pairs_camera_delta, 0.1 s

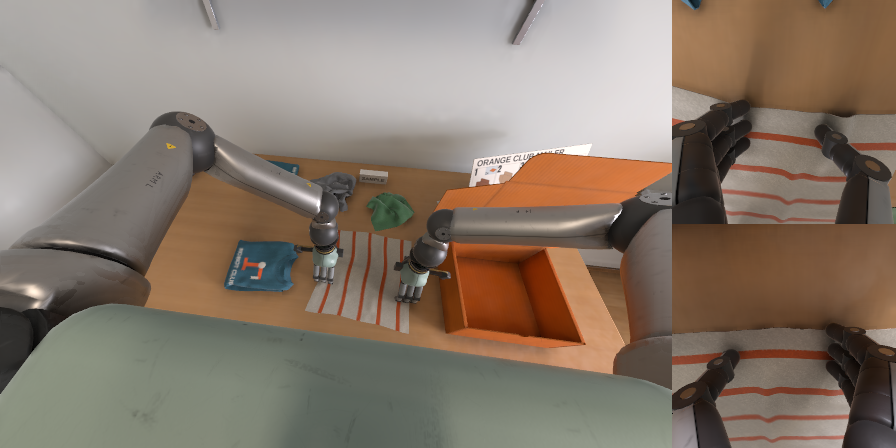R 226 192 740, 0 55 84, -15 83 -54, 95, tips 0 -58 145, 23 51 147, 0 55 147, -23 55 147. L -31 144 770, 0 55 84, 15 -83 54, 67, tips 0 43 145, 23 -43 147, 0 -42 146, -23 -45 146. Base. Head 7 57. Camera 1564, 0 -54 -84

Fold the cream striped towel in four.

R: position x=+0 y=+0 z=+1 rotation rx=-0.1 ry=+0.0 rz=+0.0 grip=+8 thumb thumb_x=+0 thumb_y=-5 thumb_z=-1 index index_x=+0 index_y=+5 index_z=+0 middle middle_x=+0 middle_y=+4 middle_z=+0 ring ring_x=+0 ring_y=+2 ring_z=+0 | L: position x=+0 y=+0 z=+2 rotation rx=+0.1 ry=+0.0 rz=+0.0 grip=+14 thumb thumb_x=+0 thumb_y=+9 thumb_z=+0 index index_x=+0 index_y=-4 index_z=+0 middle middle_x=+0 middle_y=-5 middle_z=+0 ring ring_x=+0 ring_y=+0 ring_z=+1 | base forward=+0 left=+0 turn_left=+0.0 | head pan=+0.1 tilt=+0.0
